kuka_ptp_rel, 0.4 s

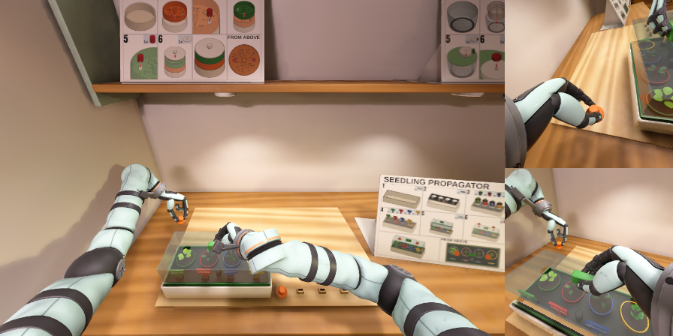R joints 55 24 -56 117 48 -88 127, 424 102 168, 1 66 -75, 100 0 2, 12, tips 13 27 104, 18 51 105, 4 52 105. L joints 59 25 15 47 100 -137 9, 566 267 124, -41 -17 -90, -60 79 12, 6, tips 14 -26 104, 14 -51 106, 5 -38 53. Torso joints 303. Base. Camera 122 1 596, 86 0 -51, 0 -100 0

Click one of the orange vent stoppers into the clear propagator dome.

R: GRIP(11.5)
R: SET_thumb({thumb_x -1.1, thumb_y -12.5, thumb_z 3.7})
R: SET_index({index_x 0.9, index_y 8.2, index_z 2.0})
R: SET_middle({middle_x -0.1, middle_y 4.2, middle_z 0.8})
L: PTP_REL {A1 0.01, A2 0.02, A3 -0.07, A4 0.00, A5 0.03, A6 0.04, A7 0.00}
L: GRIP(0.0)
